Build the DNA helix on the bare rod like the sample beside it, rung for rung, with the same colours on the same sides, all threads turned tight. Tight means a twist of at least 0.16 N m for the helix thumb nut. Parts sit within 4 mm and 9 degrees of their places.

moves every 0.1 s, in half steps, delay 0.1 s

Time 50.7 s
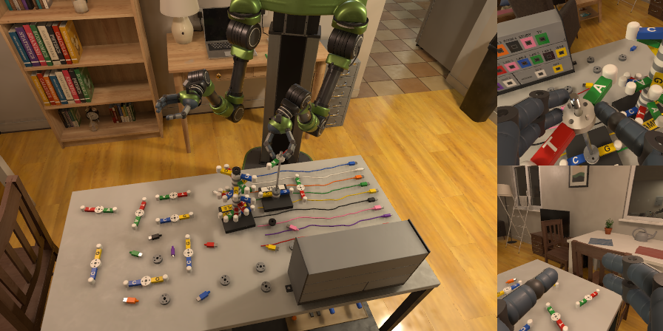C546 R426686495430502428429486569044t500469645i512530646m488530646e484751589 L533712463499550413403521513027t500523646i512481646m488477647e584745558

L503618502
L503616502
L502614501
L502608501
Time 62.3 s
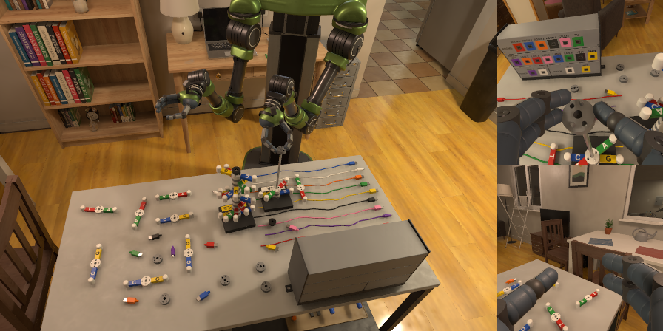C546 R426686495430502429429486569044t500469645i512530646m488530646e484751589 L533698462528550418404522480025t500522645i512483645m488476647e569735549

hold
Lm500504499
L504498500i500499500
Li500499500
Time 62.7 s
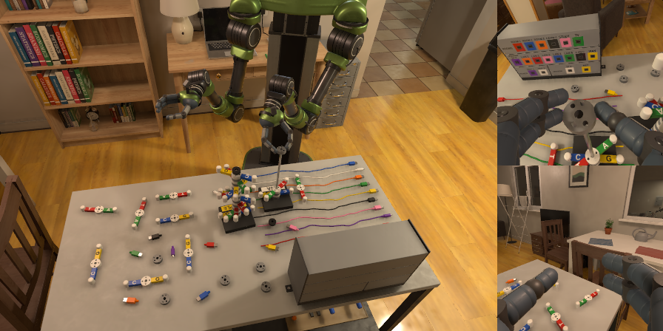C546 R426686495430502429429486569044t500469645i512530646m488530646e484751589 L533698462528550418404522480027t500523646i512480646m488477647e569735549

hold
Lt500497499
hold
hold
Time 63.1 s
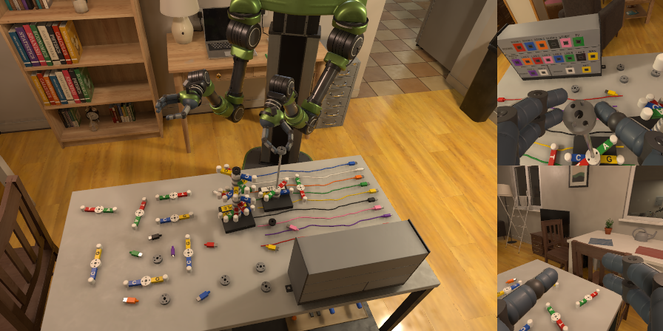C546 R426686495430502429429486569044t500469645i512530646m488530646e484751589 L533698462529550418404522480028t500523646i512479646m488477647e569735549

L503498502506502501500
L504498500513502501500
hold
L503502499
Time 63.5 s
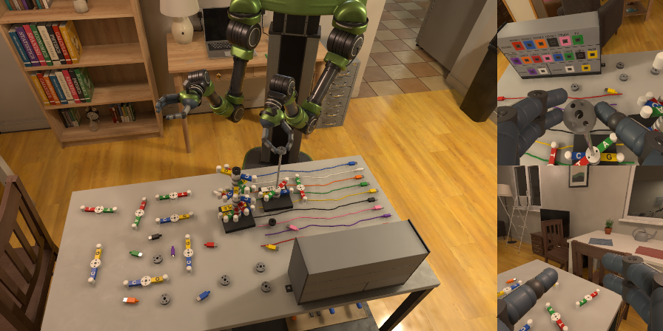C546 R426686495430502429429486569044t500469645i512530646m488530646e484751589 L533698462528554420404522482028t500523646i512479646m488477647e568734547

hold
L503504502
L503504502
L503506502
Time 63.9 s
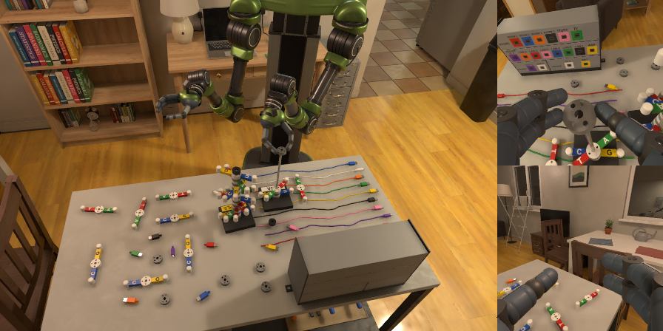C546 R426686495430502429429486569044t500469645i512530646m488530646e484751589 L533699462528555421404523482028t500523646i512479646m488477647e568734547

L503506502
hold
hold
hold
